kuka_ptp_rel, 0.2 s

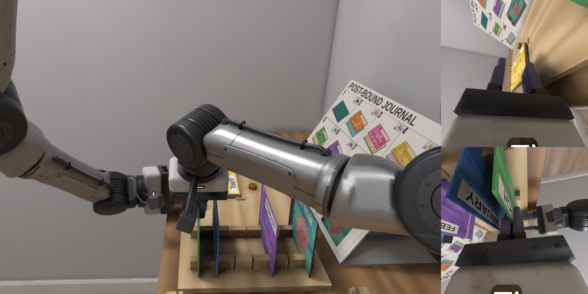R joints -19 -6 -49 100 -35 -77 48, 222 73 105, 37 0 -93, 0 100 0, 2. L joints 14 25 -59 56 -20 53 132, 383 90 56, 26 -96 -6, -10 4 -99, 34. Torso joints 663. Base. Camera -344 84 452, 92 -8 -38, -7 -100 3

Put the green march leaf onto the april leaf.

R: PTP_REL {A1 0.15, A2 -0.30, A3 -0.97, A4 4.51, A5 0.06, A6 -4.52, A7 -1.99}
R: GRIP(0.0)
L: PTP_REL {A1 -0.99, A2 0.26, A3 1.56, A4 0.44, A5 2.31, A6 3.48, A7 0.25}
L: GRIP(19.5)
